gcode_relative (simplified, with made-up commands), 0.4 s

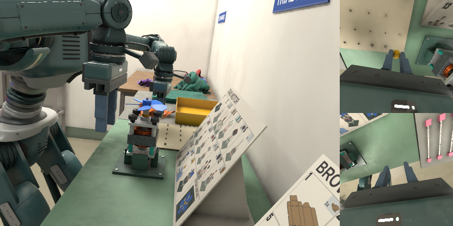R 330 -320 232, 1 0 -100, 1 -100 0, 40. L 360 175 126, 0 0 -100, 0 -100 0, 19. Base. Camera 520 -864 421, -12 96 -27, 98 15 11

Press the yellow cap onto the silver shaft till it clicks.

T2 G91 G1 X-4.8 Y-65.3 Z70.7 A0.0 B0.0 C0.0 S0.0
